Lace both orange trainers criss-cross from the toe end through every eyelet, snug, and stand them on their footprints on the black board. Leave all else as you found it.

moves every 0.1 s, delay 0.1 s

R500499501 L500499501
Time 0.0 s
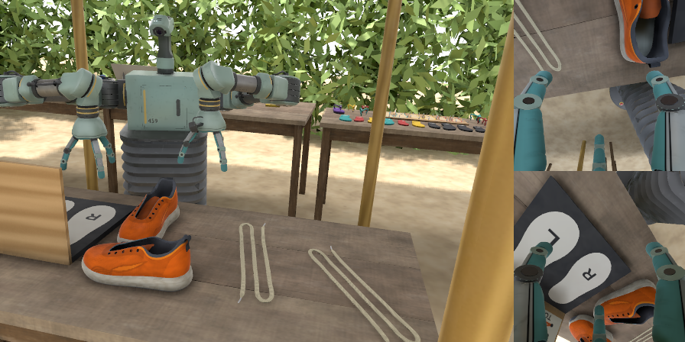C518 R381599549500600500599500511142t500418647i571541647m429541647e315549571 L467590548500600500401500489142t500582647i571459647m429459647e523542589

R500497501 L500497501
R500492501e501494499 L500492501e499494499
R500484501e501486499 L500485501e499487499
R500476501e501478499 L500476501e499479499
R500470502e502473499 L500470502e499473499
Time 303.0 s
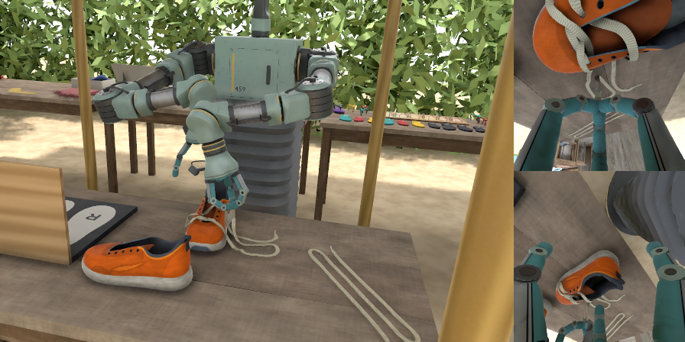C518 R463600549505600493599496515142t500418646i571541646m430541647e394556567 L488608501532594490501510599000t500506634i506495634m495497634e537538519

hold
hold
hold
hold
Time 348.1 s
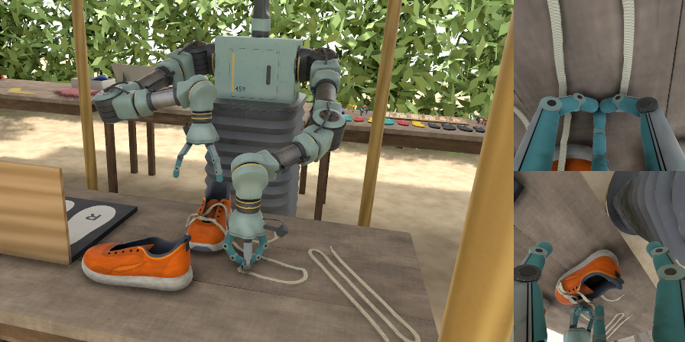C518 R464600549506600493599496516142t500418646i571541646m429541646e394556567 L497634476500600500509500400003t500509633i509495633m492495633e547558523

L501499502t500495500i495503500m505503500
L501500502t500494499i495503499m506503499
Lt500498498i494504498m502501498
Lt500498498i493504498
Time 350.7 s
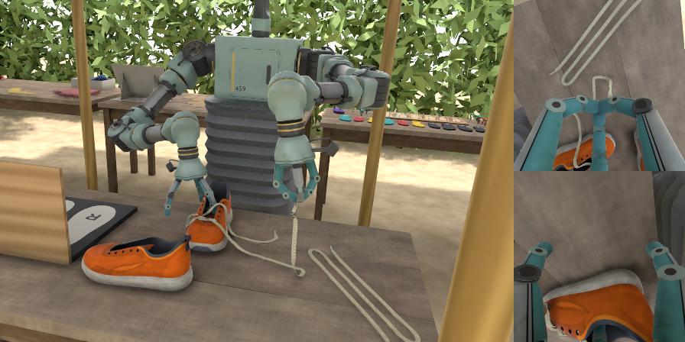C518 R458625540513599490592492538142t500418646i571541646m429541646e396583587 L527586468519598491499491400000t500505634i505495634m493495635e570529518

R500501501 L537456492499502495500
R500501501m500499501 L538455492499502495500
R500501501 L538455491498502495500
L538455492498502495500
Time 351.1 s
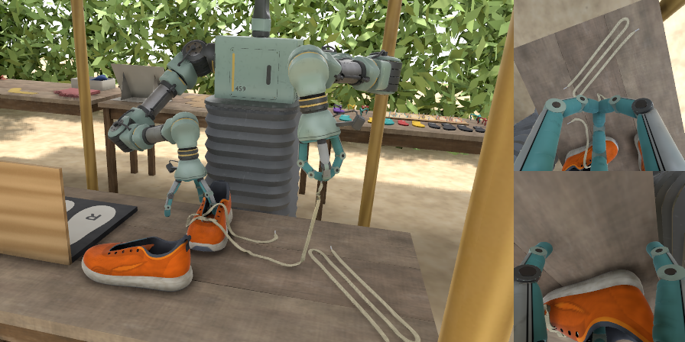C518 R458626540513599490592492537142t500418646i571541646m429541647e396583588 L540571464524596488496489401000t500505634i505495634m493495635e577520519

L538456492498502495500
L538456492499502495500
L538456491499502495500
L538456492498502495500
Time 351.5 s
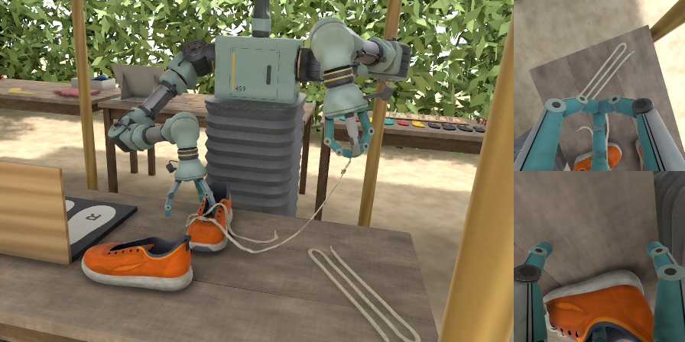C518 R458626540513599490592492537142t500418646i571541646m429541647e396584588 L553556460529595486493487401000t500505634i505495634m493495635e582512521

L537458492498502495500
L526469495
L514482498
Rm501499500
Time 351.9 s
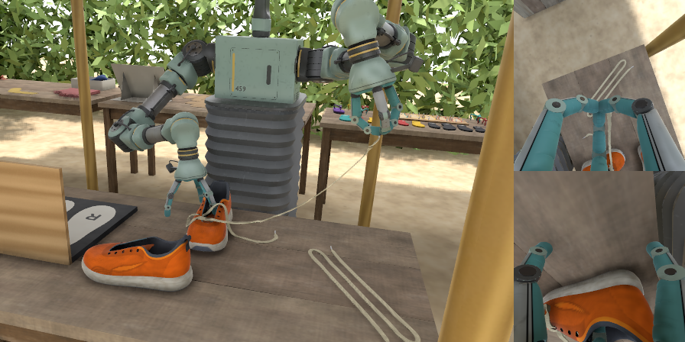C518 R458626540513599490592492537142t500418646i571541646m429541647e396584588 L564544457533593484490486401000t500505634i505495634m493495635e584506523

hold
hold
Rm501498500
hold
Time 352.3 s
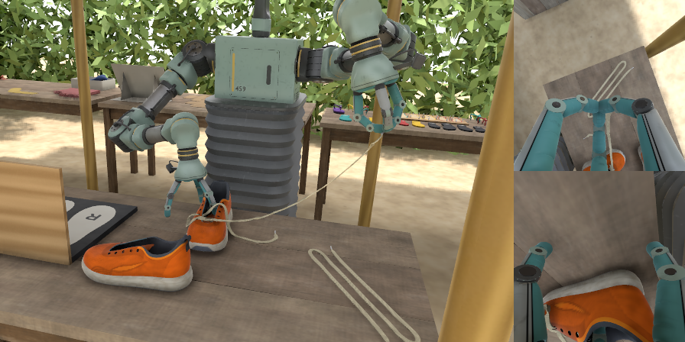C518 R458626540513599490592492537142t500418646i571541646m429541646e396584588 L565543457533593484490486401000t500505634i505495634m493495635e584505523

hold
L499499502
hold
R500500501
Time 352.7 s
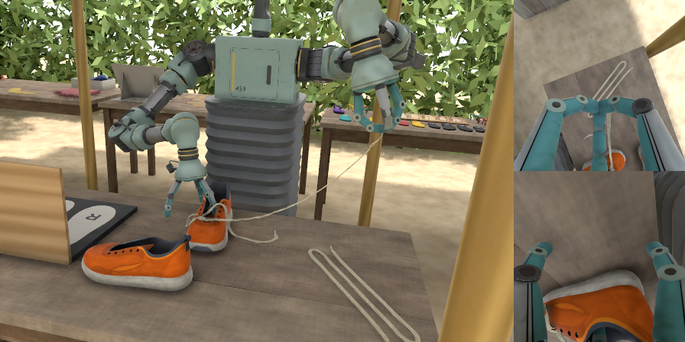C518 R458626540513599490592492537142t500418646i571541646m429541646e396584588 L565543457533593484490486401000t500505634i505495634m493495635e584505523

Rm501498501
hold
hold
hold
